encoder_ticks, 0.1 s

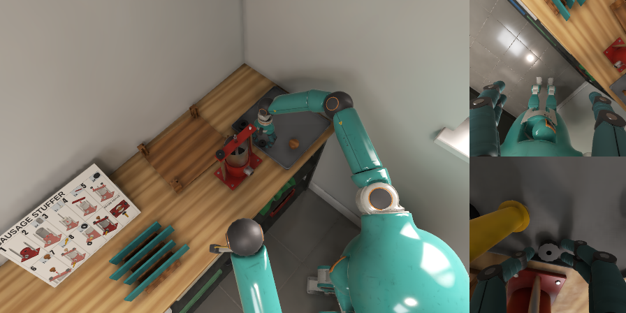R joints 100 98 -123 73 -49 55 -2, 409 -616 827, 5 11 -99, -93 37 0, 41, tips 0 -30 146, 12 29 147, -12 28 146. L joints 137 33 -67 67 -64 112 -17, 439 -30 1227, 0 0 -100, 0 -100 0, 126, tips 0 75 145, 12 -74 147, -12 -74 147. Torso joints 442. Base. Camera 413 115 2076, 8 -46 -88, -100 -7 -6
3190,3161,646,2874,1490,2678,2026,41,0,-30,146,12,29,147,-12,28,146,3605,2423,1289,2815,1315,3327,1853,126,0,75,145,12,-74,147,-12,-74,147,442,0,0,2048

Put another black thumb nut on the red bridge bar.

3188,3160,646,2874,1492,2675,2025,39,0,-28,146,12,27,147,-12,26,146,3605,2423,1289,2815,1315,3326,1853,126,0,75,145,12,-74,147,-12,-74,147,443,0,0,2048
